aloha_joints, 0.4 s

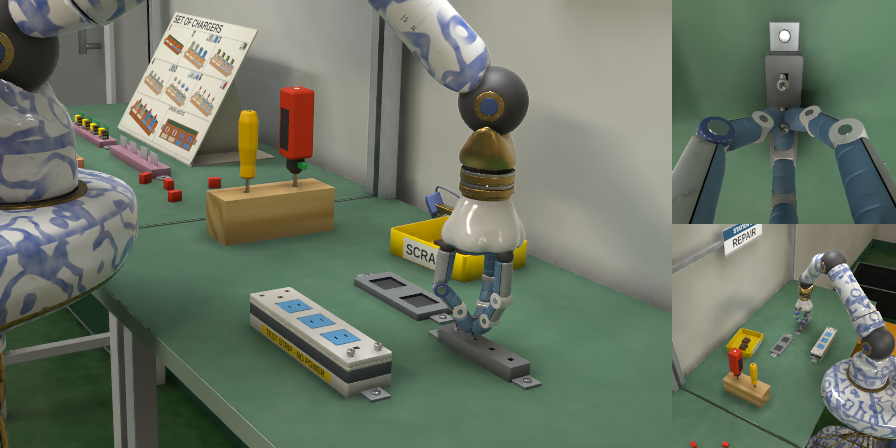R joints 56 54 -11 83 12 44 -17, 302 -482 41, 0 0 -100, 58 -81 -1, 0, tips 0 -8 146, 7 4 146, -5 3 146. Torso joints 589. Base. Camera -674 -937 467, 80 53 -28, 56 -83 3
[0.984, 0.938, -0.185, 1.453, 0.212, 0.776, -0.301, 0.00, 0.000, -0.008, 0.146, 0.007, 0.004, 0.146, -0.005, 0.003, 0.146, 0.589, 0.000, 0.000, 0.000]

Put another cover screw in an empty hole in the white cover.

[0.953, 0.835, -0.192, 1.588, 0.208, 0.745, -0.291, 0.00, 0.000, 0.001, 0.140, -0.006, -0.004, 0.137, 0.006, -0.004, 0.139, 0.589, 0.000, 0.000, 0.000]
